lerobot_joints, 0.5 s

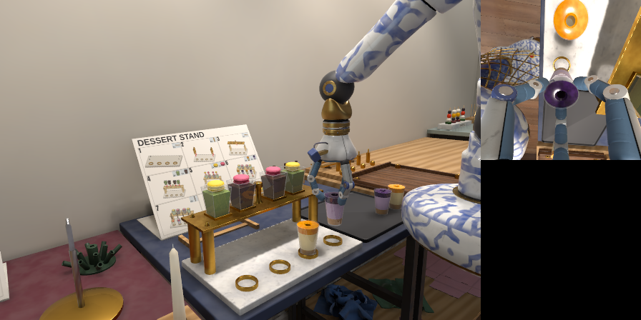R joints -102 30 -65 127 38 47 34, 302 253 138, 0 -1 -100, 92 -38 0, 42, tips 0 -28 146, 25 14 146, -26 15 146. Torso joints 525. Base. Camera -156 869 399, 78 -58 -22, -60 -80 -4
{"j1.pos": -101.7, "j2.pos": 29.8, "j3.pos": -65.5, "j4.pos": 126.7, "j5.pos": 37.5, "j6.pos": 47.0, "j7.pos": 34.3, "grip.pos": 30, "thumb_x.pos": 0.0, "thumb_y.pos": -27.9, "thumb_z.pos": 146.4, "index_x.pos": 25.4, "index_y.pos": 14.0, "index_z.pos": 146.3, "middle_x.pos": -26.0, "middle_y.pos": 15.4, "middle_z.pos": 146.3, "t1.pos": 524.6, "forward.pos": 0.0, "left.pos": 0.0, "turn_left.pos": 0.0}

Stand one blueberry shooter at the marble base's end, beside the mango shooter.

{"j1.pos": -97.8, "j2.pos": 32.2, "j3.pos": -60.4, "j4.pos": 127.1, "j5.pos": 41.8, "j6.pos": 43.9, "j7.pos": 31.4, "grip.pos": 19, "thumb_x.pos": 0.0, "thumb_y.pos": -21.1, "thumb_z.pos": 144.1, "index_x.pos": 16.0, "index_y.pos": 9.1, "index_z.pos": 143.0, "middle_x.pos": -17.3, "middle_y.pos": 9.6, "middle_z.pos": 142.6, "t1.pos": 524.6, "forward.pos": 0.0, "left.pos": 0.0, "turn_left.pos": 0.0}
